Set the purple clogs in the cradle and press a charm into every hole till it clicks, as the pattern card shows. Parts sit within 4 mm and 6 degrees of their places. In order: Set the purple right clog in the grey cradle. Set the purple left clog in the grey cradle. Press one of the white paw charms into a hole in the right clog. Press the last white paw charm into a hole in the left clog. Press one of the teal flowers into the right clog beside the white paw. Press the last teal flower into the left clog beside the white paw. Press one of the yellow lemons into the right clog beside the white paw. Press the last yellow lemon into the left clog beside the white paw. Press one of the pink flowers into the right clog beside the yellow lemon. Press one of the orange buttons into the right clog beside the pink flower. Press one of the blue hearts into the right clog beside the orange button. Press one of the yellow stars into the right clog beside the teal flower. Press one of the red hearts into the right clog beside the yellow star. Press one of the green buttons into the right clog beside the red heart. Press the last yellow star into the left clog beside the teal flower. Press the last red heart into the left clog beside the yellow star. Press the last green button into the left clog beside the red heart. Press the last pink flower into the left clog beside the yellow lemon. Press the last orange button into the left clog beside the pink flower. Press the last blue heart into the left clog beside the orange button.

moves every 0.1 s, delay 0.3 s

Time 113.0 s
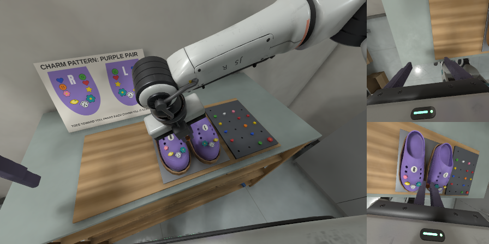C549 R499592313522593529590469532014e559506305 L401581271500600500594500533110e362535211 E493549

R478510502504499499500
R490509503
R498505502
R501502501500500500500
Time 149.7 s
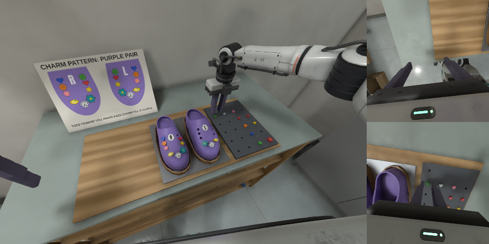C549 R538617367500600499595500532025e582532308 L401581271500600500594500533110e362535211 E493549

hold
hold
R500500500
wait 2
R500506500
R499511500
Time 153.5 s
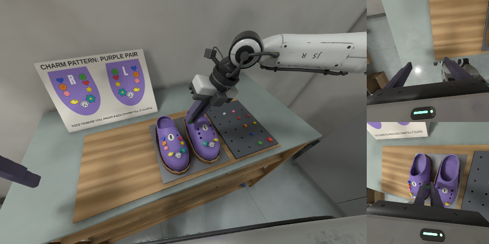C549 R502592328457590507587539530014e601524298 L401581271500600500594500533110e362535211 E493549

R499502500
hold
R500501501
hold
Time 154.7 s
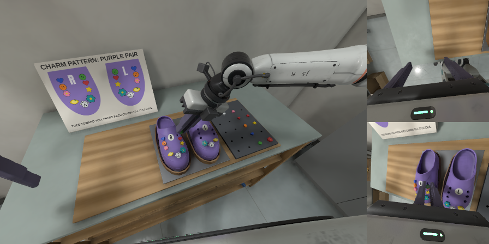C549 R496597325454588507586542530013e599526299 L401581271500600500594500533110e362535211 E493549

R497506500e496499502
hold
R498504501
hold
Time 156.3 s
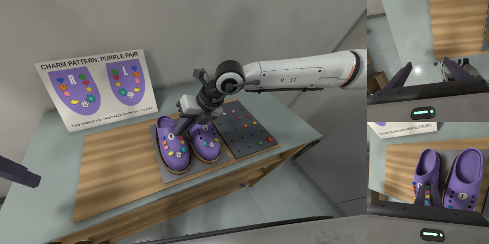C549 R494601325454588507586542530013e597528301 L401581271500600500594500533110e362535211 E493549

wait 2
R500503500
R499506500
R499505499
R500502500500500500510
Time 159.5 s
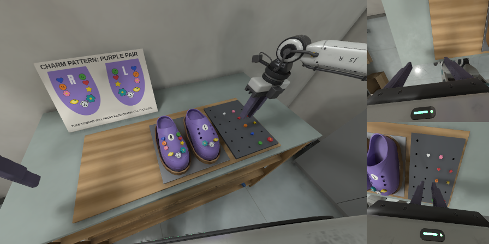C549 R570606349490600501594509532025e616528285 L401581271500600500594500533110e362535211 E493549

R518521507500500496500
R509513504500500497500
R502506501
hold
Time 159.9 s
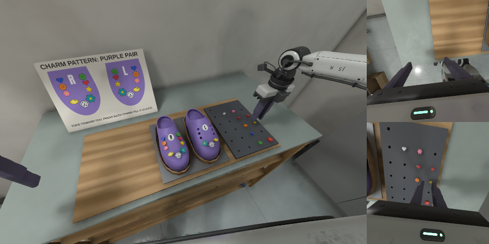C549 R583616354499600500595501532025e614531288 L401581271500600500594500533110e362535211 E493549

hold
hold
hold
hold
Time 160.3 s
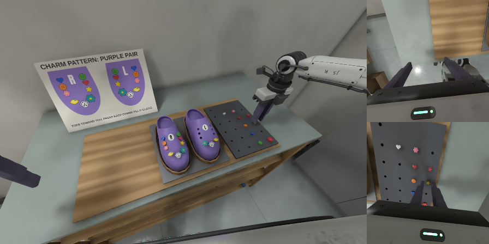C549 R584618354500600500595500532025e614532288 L401581271500600500594500533110e362535211 E493549

R500505501
R500511501
R500512501e498500501
R500510501
R500505500
hold
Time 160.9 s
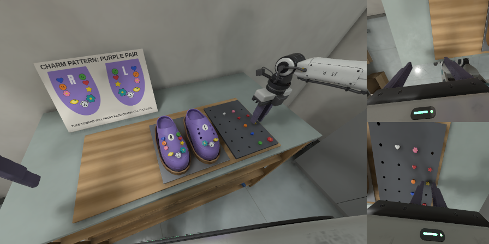C549 R584621355500600500595500532025e613533289 L401581271500600500594500533110e362535211 E493549

R500500500
R500500500500500500475
hold
hold
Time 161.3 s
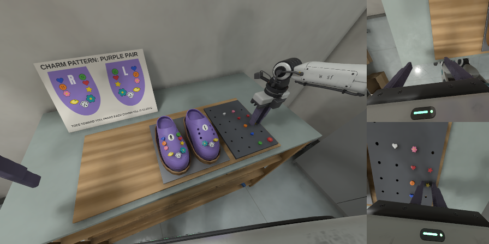C549 R584623355500600500595500532025e613533289 L401581271500600500594500533110e362535211 E493549

hold
hold
hold
hold
hold
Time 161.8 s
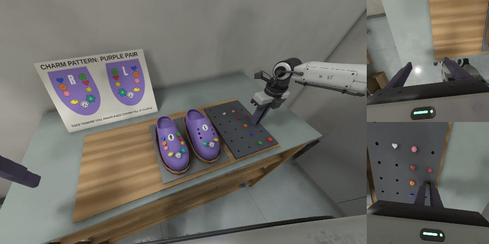C549 R584623355500600500595500532013e613533289 L401581271500600500594500533110e362535211 E493549

R500493501
R498485500501500500509
R489477494503500499500
R479472488504499497500
R471473484504499496500
R465477481504499496500
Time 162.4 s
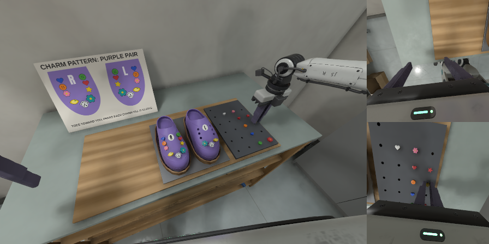C549 R582617354501600502595499532013e614531287 L401581271500600500594500533110e362535211 E493549

R462480480505499496500
R461482479505499497500
R460485479504499497500e488486509
R460486478504500496500
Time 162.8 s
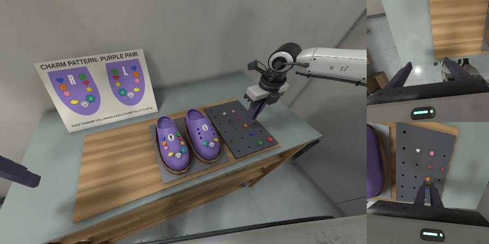C549 R569607347506599509594491533014e615526286 L401581271500600500594500533110e362535211 E493549

R459487478504500496500
R459488478505499497500
R459490478505499497500
R459491479505499496500e463486519
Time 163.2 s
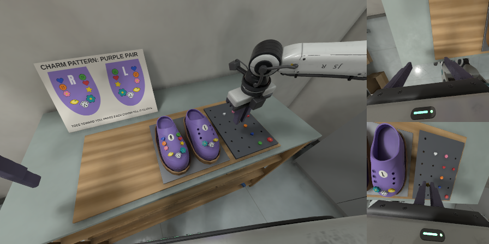C549 R549599337513598518593482533014e607519292 L401581271500600500594500533110e362535211 E493549

R458492479504499496500e456486519
R458493479504499497500e454487516
R460496480505500497500
R464500483504500497500
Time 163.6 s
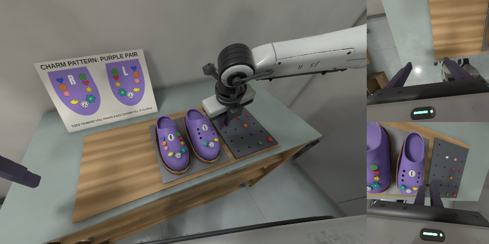C549 R530595327519595526591473533014e591514301 L401581271500600500594500533110e362535211 E493549

R474506489503499498500
R484510495502499499500
R494508498
R499504500500500500500
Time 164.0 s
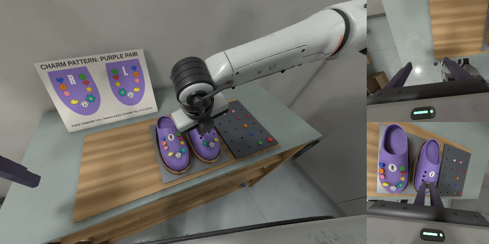C549 R515595320523592532589467531014e572511306 L401581271500600500594500533110e362535211 E493549

hold
R500501501
hold
hold
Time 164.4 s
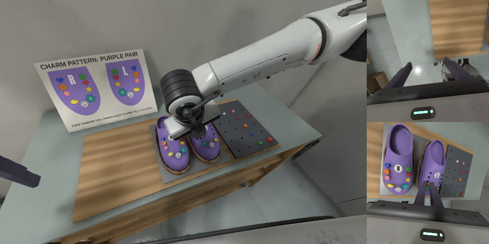C549 R513598319523592532589466531014e569512307 L401581271500600500594500533110e362535211 E493549

hold
R502505502500500500490
R503511504
R503513505
R502512504
R503511504501499500500
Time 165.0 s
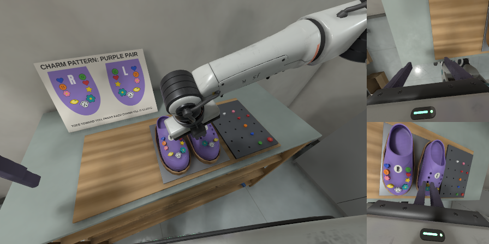C549 R514599320523592532589466531014e569514307 L401581271500600500594500533110e362535211 E493549

R503510503
R502507503
hold
hold
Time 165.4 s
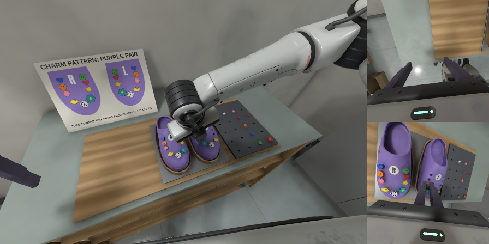C549 R515604322523592533589466532013e570516308 L401581271500600500594500533110e362535211 E493549

R501507503
R502511504
hold
hold
R501504501
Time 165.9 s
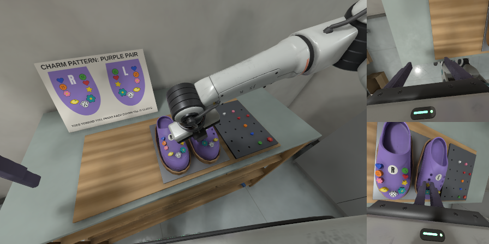C549 R515605322523591533589466532013e570517308 L401581271500600500594500533110e362535211 E493549

R499497499
R498495498
hold
hold
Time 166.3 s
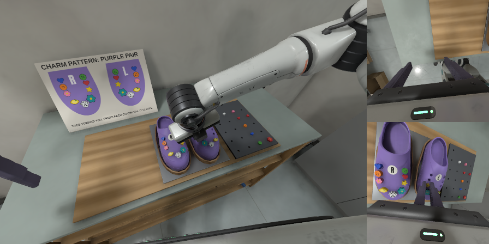C549 R515605322523591533589466532013e570517308 L401581271500600500594500533110e362535211 E493549

R500499500
hold
hold
hold
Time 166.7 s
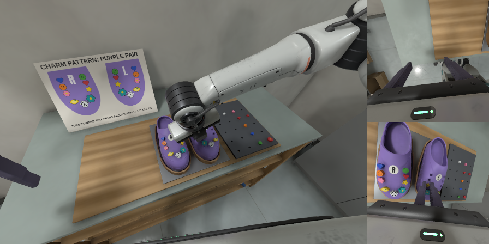C549 R515604322523591533589466532013e570516308 L401581271500600500594500533110e362535211 E493549

R501503501
R501506503500501500500
R501504502
R501502501500500500510
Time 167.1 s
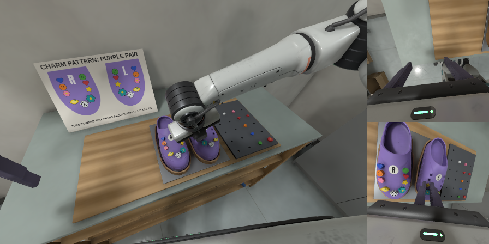C549 R515604322523592533589466532013e570516308 L401581271500600500594500533110e362535211 E493549

R501502501500500500508
hold
hold
hold
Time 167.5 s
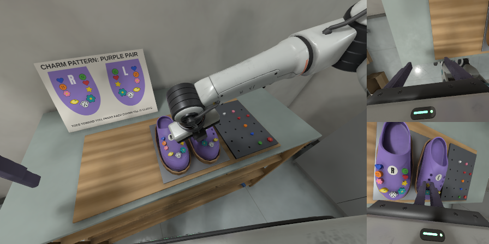C549 R515605322523592533589466531021e570517308 L401581271500600500594500533110e362535211 E493549

hold
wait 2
R498491497499500500500
R497482495499500501504
R503476499498500502500
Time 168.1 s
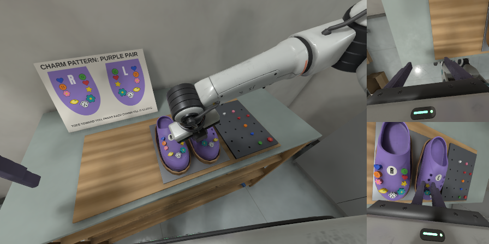C549 R515605322523592533589466531021e570517308 L401581271500600500594500533110e362535211 E493549

R512475505496500502500
R525480516495501503500
R535488526494501504500e545499486
R539496531494501505500e544505485
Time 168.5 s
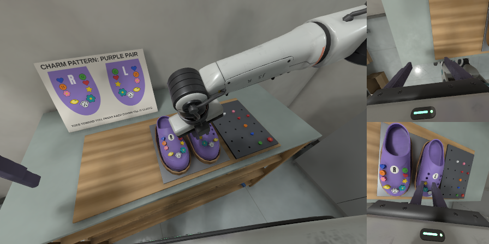C549 R516597322521593531589469532025e573514307 L401581271500600500594500533110e362535211 E493549

R539503532494501505500e538510486
R539508531494501504500
R538510531495501504500
R537513531495501504500
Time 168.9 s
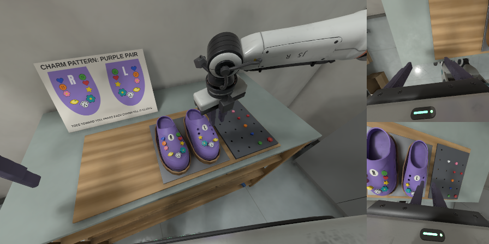C549 R531593333515596522592478533025e591514301 L401581271500600500594500533110e362535211 E493549

R537516531495501504500
R536518531495501504500
R534521530495501504500
R532526527495500503500
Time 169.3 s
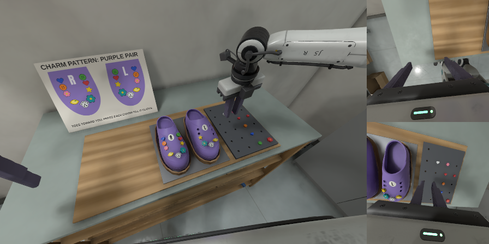C549 R550599349508599511594489533025e604522295 L401581271500600500594500533110e362535211 E493549

R528530523495500503500
R518529516496501503500
R509525508498501502500
R503515503
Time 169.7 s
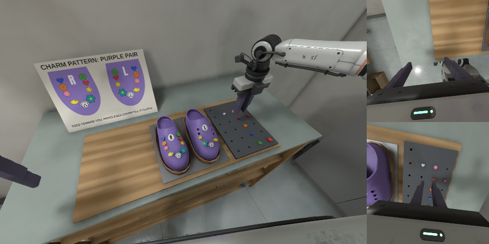C549 R565611360502600502594498533025e604529297 L401581271500600500594500533110e362535211 E493549

R501506501
hold
R499501500
hold
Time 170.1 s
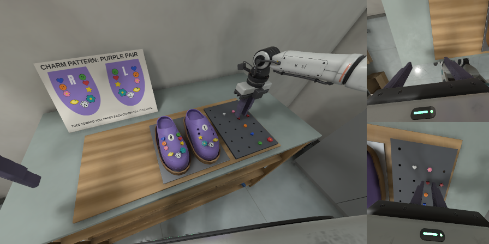C549 R567618363500600500595500532025e602533298 L401581271500600500594500533110e362535211 E493549

hold
hold
R500505500
R499510500
R499512500
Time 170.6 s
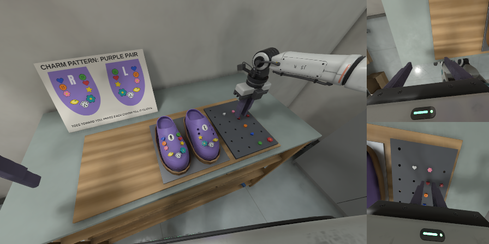C549 R567618363500600500595500532025e602533298 L401581271500600500594500533110e362535211 E493549

R500510501
R500506501
hold
hold
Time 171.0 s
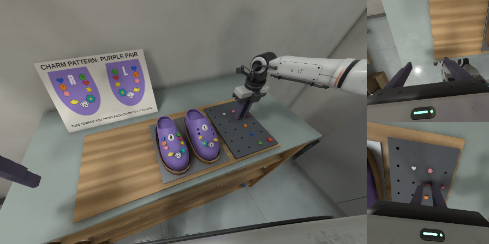C549 R567623363500600500595500532025e601536298 L401581271500600500594500533110e362535211 E493549

R500500500500500500475
hold
hold
hold
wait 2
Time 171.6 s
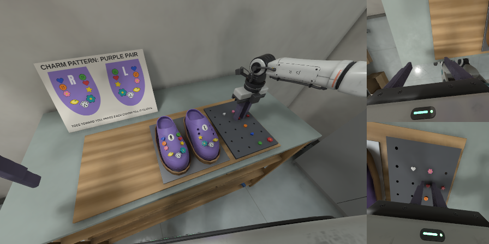C549 R567623363500600500595500532025e601536299 L401581271500600500594500533110e362535211 E493549

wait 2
R500492500
R499483499500500499509
R493472495502499498500e504480496
R486464490504499496500e506476494
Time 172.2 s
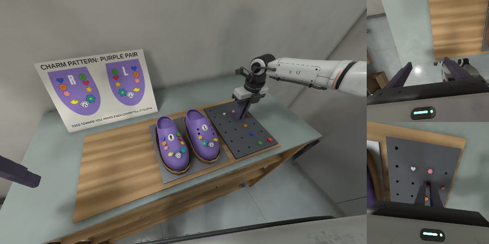C549 R567622363500600500595500532013e601535298 L401581271500600500594500533110e362535211 E493549

R478464484505499495500
R472469479506499495500
R467475476506499495500
R464478475505499495500
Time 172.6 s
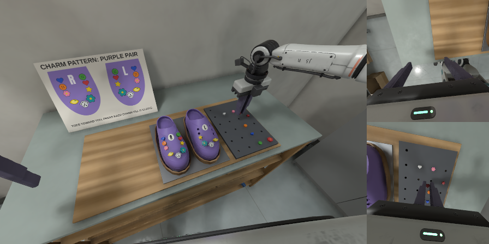C549 R561608359505600507594493533013e604527296 L401581271500600500594500533110e362535211 E493549

R463482474505499495500
R462485473505499495500
R462487472505499495500e474483510
R461489472505500495500
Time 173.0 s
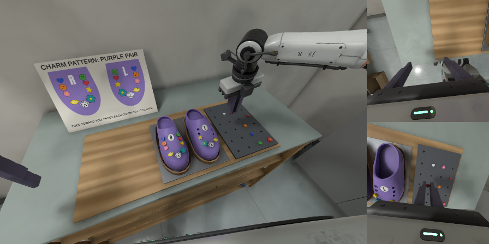C549 R547599349512598515593483534013e602521297 L401581271500600500594500533110e362535211 E493549

R461492472505500495500
R460495472505499495500
R461499473505499496500
R465503476505499496500
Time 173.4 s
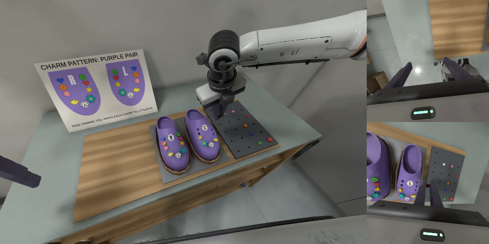C549 R530593337520595524591473532013e590514301 L401581271500600500594500533110e362535211 E493549

R474509482504499496500
R484513490
R494510497501500499500
R499504500
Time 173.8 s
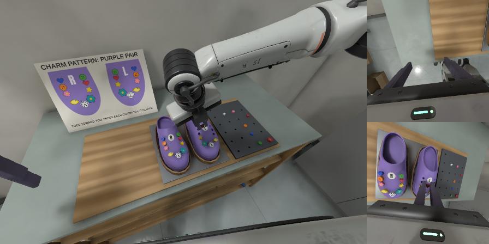C549 R514593326526591532588464531013e571511306 L401581271500600500594500533110e362535211 E493549

hold
R500501500
hold
hold
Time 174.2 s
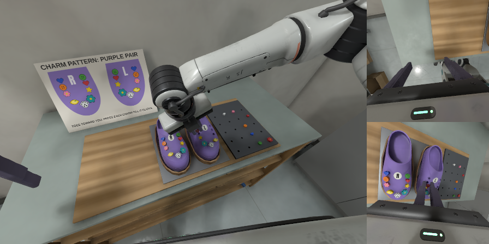C549 R511597324528590533587462531013e564513307 L401581271500600500594500533110e362535211 E493549

hold
R502506502500500500490e502500500
R503511504e500501500
R502512505500499500500e501504501
R502512504
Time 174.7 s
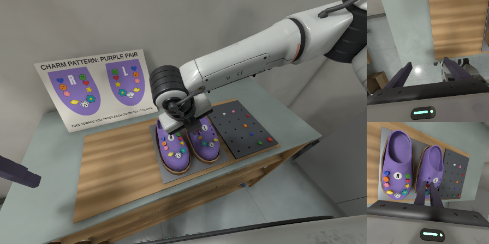C549 R511597324528590533587462531013e564513307 L401581271500600500594500533110e362535211 E493549

R503511504
R503509504
R502506503
hold
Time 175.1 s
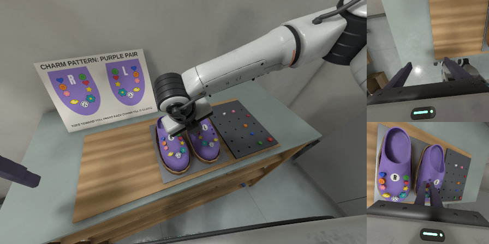C549 R512602326528590533587462532013e564514308 L401581271500600500594500533110e362535211 E493549

hold
R502507502
R503511504
hold
R502510503
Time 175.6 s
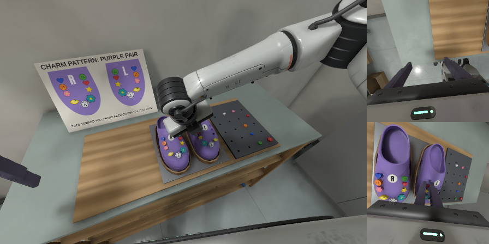C549 R513604327528590533587461531013e564516308 L401581271500600500594500533110e362535211 E493549

R501504501
R499498499
R498496498
hold
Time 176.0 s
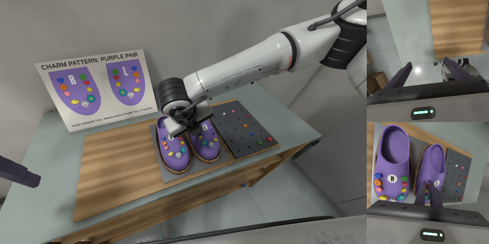C549 R513604327528590534587461531013e565516308 L401581271500600500594500533110e362535211 E493549

hold
hold
hold
hold
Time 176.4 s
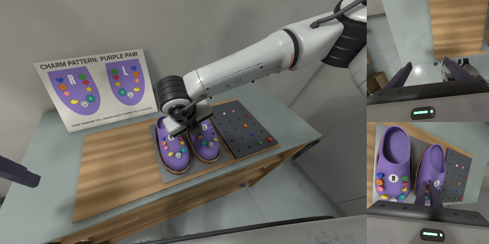C549 R513603326528590533587462532013e564515308 L401581271500600500594500533110e362535211 E493549

hold
R501502501
R503505502500501500500
R503504502
R502502501500500500510
R502502501500500500508
hold
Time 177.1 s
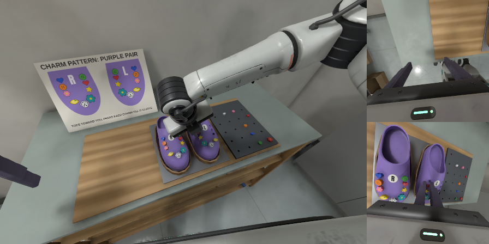C549 R513604327528590533587462531013e565516308 L401581271500600500594500533110e362535211 E493549

hold
hold
R500501501
hold
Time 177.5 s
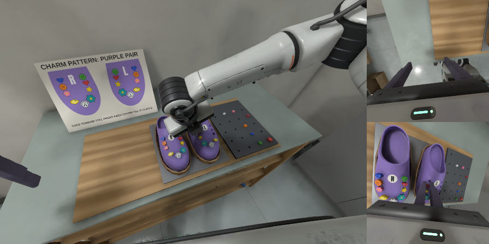C549 R513604327527590533587462531020e565516308 L401581271500600500594500533110e362535211 E493549

hold
R498494498
R497486496499500501505
R504479494497500502500
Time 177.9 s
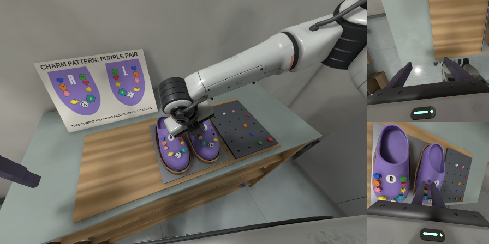C549 R514604327528590533587462531021e565516308 L401581271500600500594500533110e362535211 E493549

R514477494496501503500
R529484496495501504500
R541494498494501505500
R546503500494501506500
